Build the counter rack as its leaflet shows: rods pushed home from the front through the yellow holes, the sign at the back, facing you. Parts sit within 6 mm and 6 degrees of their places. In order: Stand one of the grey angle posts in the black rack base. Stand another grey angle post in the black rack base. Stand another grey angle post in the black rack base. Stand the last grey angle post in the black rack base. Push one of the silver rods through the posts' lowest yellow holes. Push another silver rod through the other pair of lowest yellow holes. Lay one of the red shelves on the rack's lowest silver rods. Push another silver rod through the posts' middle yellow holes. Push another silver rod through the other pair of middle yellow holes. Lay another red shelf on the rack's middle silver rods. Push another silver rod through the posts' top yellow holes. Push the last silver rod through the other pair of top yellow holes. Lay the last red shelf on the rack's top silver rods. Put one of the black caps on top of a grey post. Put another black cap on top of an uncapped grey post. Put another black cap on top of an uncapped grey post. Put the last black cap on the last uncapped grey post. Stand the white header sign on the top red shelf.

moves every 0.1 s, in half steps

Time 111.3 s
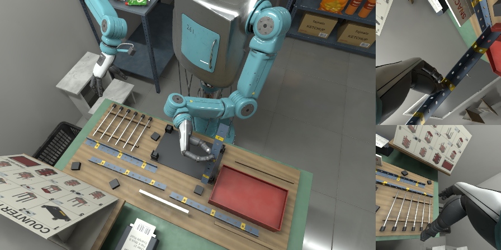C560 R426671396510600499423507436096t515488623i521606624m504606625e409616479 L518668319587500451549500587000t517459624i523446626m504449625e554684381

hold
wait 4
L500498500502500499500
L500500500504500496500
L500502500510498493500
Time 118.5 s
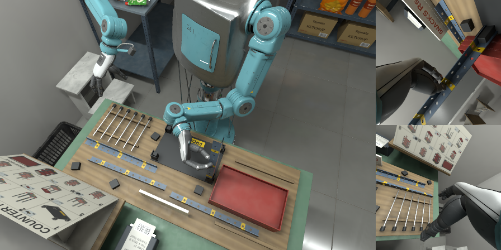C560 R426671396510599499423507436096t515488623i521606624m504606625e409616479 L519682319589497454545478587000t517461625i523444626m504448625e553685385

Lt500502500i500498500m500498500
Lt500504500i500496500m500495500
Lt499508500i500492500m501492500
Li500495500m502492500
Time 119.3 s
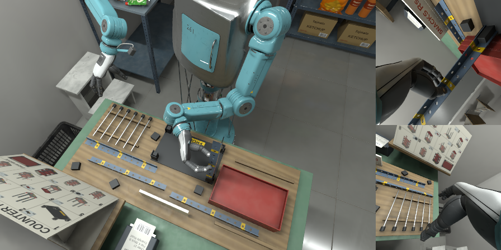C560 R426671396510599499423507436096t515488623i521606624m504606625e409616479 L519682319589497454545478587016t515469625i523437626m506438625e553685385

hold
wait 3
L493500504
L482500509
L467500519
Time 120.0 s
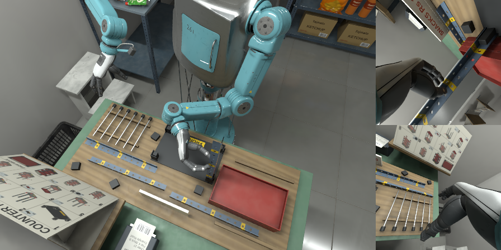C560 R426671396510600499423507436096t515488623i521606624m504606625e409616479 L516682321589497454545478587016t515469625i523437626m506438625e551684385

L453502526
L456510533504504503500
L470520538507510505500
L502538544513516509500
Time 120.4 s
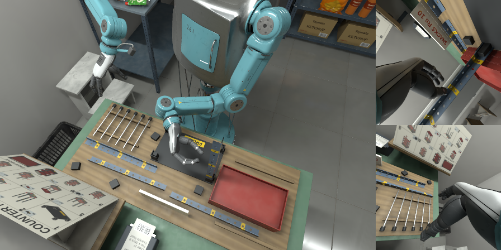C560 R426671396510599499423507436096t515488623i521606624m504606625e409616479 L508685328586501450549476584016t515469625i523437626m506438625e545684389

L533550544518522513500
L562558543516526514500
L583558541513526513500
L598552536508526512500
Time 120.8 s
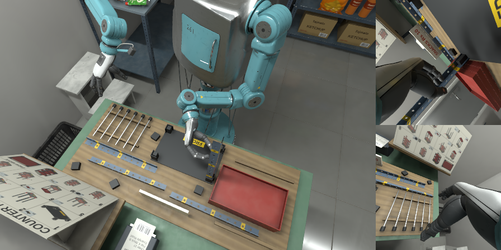C560 R426671396510599499423507436096t515488623i521606624m504606625e409616479 L522698336575516435566473570016t515469625i523437626m506438625e566690398

L603544531503524510500e659488519
L594534527501522506500
L581524522500518504500
L557514516497514504500
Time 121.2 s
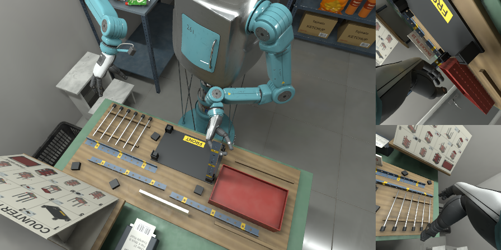C560 R426671396510599499423507436096t515488623i521606624m504606625e409616479 L540704341563520425578476558016t515469625i523437626m506438625e597686401

L537510511496508502500
L521506505497504499500
hold
hold
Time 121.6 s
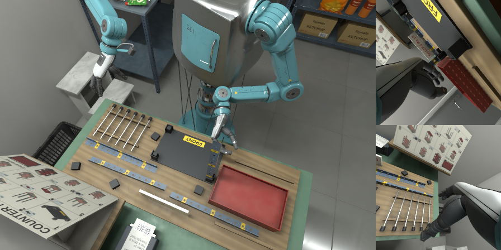C560 R426671396510599499423507436096t515488623i521606624m504606625e409616479 L544705342560519422580477556016t515469625i523437626m506438625e604682402

hold
B500501503
B499505513
B498511529
B496516545
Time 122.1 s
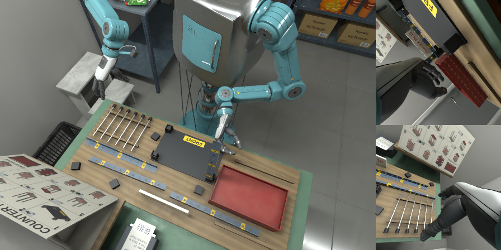C560 R430671391510599499426507433096t515488623i521606624m504606625e410616473 L550705342564518425577477560016t515469625i523437626m506438625e608682404

B495521557
B494524563
B494524565
B494523563
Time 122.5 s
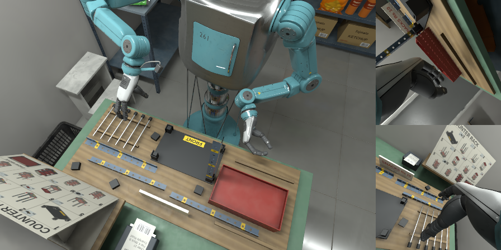C560 R455671368510599502440507420096t515488623i521606624m504606625e419616445 L582705342576519438565477573016t515469625i523437626m506438625e627682414

B495520555
B496515543
B497510528
hold
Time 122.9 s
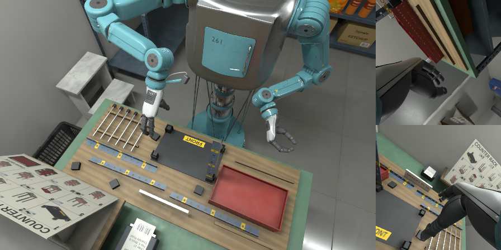C560 R474671355509600503451507413096t515488623i521606624m504606625e429616426 L603705346584519449555477581016t515469625i523437626m506438625e639682424

hold
hold
hold
hold
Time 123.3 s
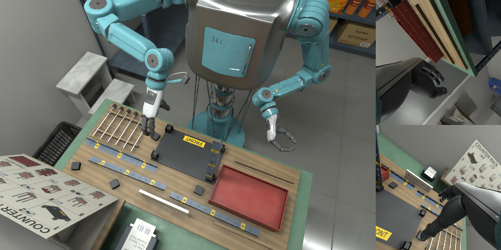C560 R475671355510599503451507413096t515488623i521606624m504606625e429616426 L604705347584519449554477581016t515469625i523437626m506438625e639682424

hold
hold
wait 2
Ri501500500
Ri502500500m501500500
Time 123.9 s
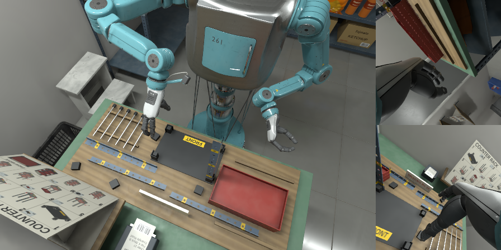C560 R475671355510600503451507413096t515488623i522605624m504606625e429616426 L604705347584519449554477581016t515469625i523437626m506438625e639682424

Rm502500500
Rm502500500
Ri501500500
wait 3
R495506494t500505501i500492501m500494500
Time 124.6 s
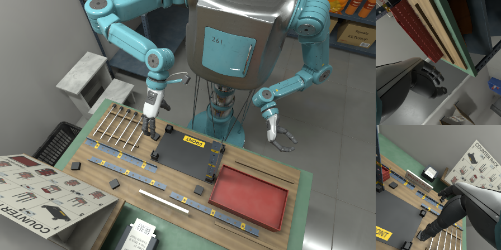C560 R475671355510599503451507413096t515488623i524605624m506606625e429616426 L604705347584519449554477581016t515469625i523437626m506438625e639682424

R486514485502498499500t500510501i500486501m500489500
R472526471503498501500t500512501i500486501m500488500
R459538458503496501500t500513500i500489500m500488500
R446552446503494501500t500512500i500489500m500488500
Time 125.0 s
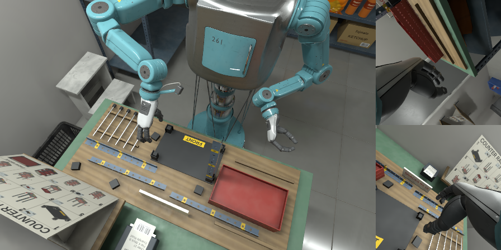C560 R468677348509599505454509412072t515503624i524588626m506591625e430619425 L604705347584519449554477581016t515469625i523437626m506438625e639682424

R436562440503494501500t500512500i500490500m500488500
R429568439500494504500t500513500i500489500m500488500
R429570439498492505500t500511500i500488500m500488500
R429574444496492504500t500510500i500488500m500488500
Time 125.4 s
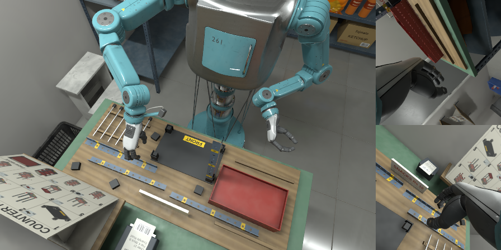C560 R454692335507600507458509410042t515517624i524573626m506576625e433625421 L604705347584519449554477581016t515469625i523437626m506438625e639682424

R429578448494492505500t500509500i500487500m500488500
R432580454493492508500t500509500i500494500m500488500
R439582459491494509500t500510500i500495500m500495500
R453576470490494507500t500500499
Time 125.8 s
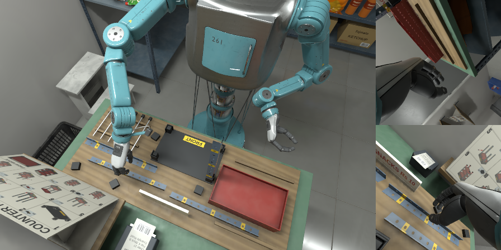C560 R441708325502600503462503407021t515528625i524564626m506564626e440634416 L604705347584519449554477581016t515469625i523437626m506438625e639682424

R468566480492496506500t501508498i499493498m500495498
R482548491t500501500i500499500m500498500
R494532496t500505499i500497499m500497499
R499516498t501515496i499493498m500493498
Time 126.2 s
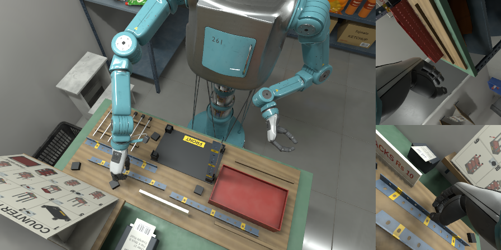C560 R437717323500600500464500407014t516532623i523560625m506561625e446641413 L604705347584519449554477581016t515469625i523437626m506438625e639682424

Rt500500501i500501500m500501500
Rt500501500i500501500m500499500
Rt499493502i501506501m500504501
Rm500502501
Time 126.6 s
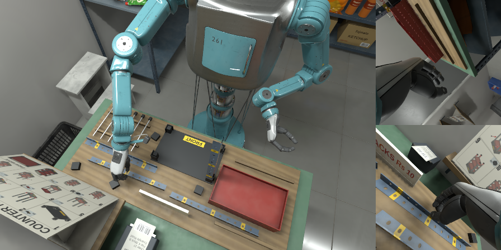C560 R437718323500600500464500407013t515533623i523561625m506561624e446641413 L604705347584519449554477581016t515469625i523437626m506438625e639682424

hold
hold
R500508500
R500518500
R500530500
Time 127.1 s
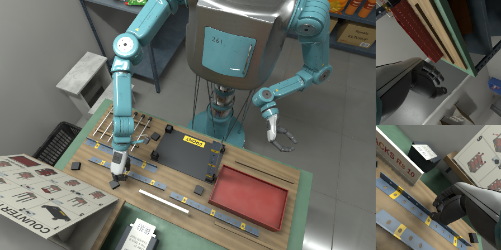C560 R437720323500600500463500407016t515532624i524563625m506562625e447642413 L604705347584519449554477581016t515469625i523437626m506438625e639682424

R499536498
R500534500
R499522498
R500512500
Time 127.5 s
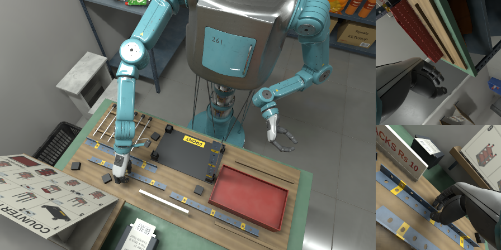C560 R437726323500600500463500407016t515532624i524563625m506562625e452646411 L604705347584519449554477581016t515469625i523437626m506438625e639682424

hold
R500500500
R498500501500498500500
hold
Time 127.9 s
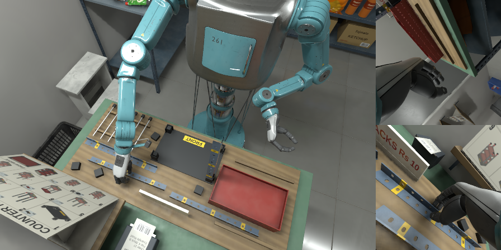C560 R437726323500600500464500407016t515532624i524563625m506562625e453647411 L604705347584519449554477581016t515469625i523437626m506438625e639682424

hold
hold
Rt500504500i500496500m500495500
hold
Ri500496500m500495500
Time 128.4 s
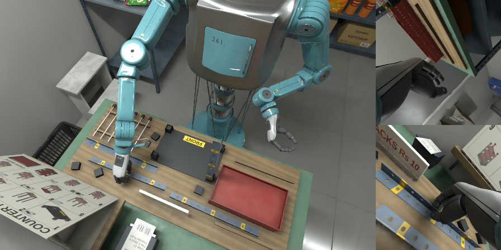C560 R437727323500600500464500407010t515534624i524560625m506559625e453647411 L604705347584519449554477581016t515469625i523437626m506438625e639682424

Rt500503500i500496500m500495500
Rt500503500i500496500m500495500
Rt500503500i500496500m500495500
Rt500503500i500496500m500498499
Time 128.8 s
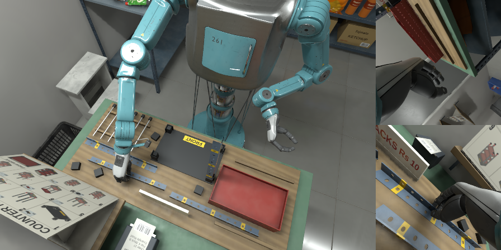C560 R437726323500600500464500407002t515538624i524555625m506554626e453647411 L604705347584519449554477581016t515469625i523437626m506438625e639682424

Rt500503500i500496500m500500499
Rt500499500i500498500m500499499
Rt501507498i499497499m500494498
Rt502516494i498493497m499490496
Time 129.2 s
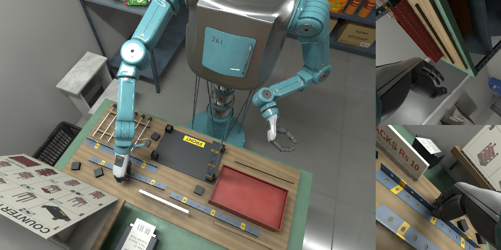C560 R437726323500600500464500407000t515538624i524553625m506553625e453647411 L604705347584519449554477581016t515469625i523437626m506438625e639682424

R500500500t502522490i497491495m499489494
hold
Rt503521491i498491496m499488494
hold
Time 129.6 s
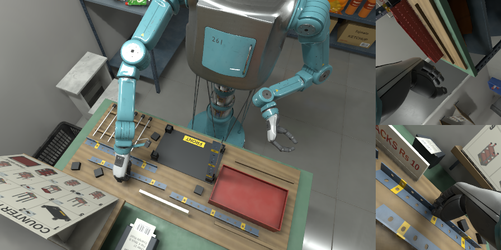C560 R437727323500600500464500407000t515541623i523552624m507552625e453647411 L604705347584519449554477581016t515469625i523437626m506438625e639682424

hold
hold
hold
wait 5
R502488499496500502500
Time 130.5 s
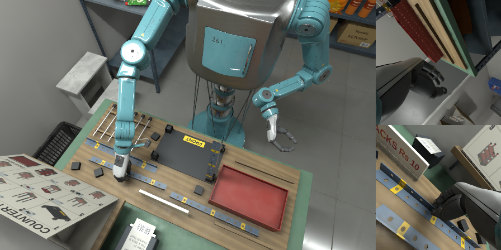C560 R437726323500600500464500407000t516540624i524552625m509551625e453647411 L604705347584519449554477581016t515469625i523437626m506438625e639682424

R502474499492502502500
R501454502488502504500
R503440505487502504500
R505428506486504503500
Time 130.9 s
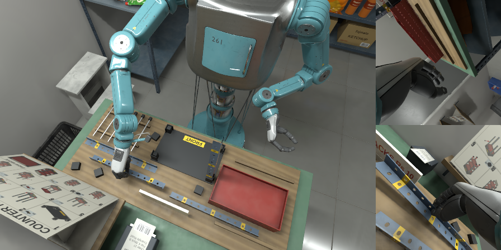C560 R437716323497600491463491408000t516540624i524552625m509551625e443642416 L604705347584519449554477581016t515469625i523437626m506438625e639682424

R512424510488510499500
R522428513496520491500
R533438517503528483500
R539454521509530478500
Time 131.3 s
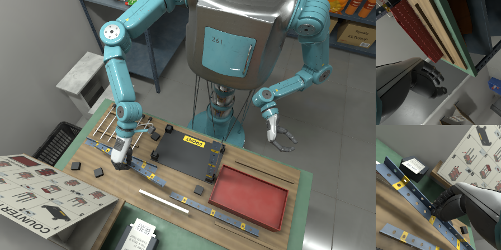C560 R443702326503599489448492415000t516540624i524552625m509551625e436636421 L604705347584519449554477581016t515469625i523437626m506438625e639682424

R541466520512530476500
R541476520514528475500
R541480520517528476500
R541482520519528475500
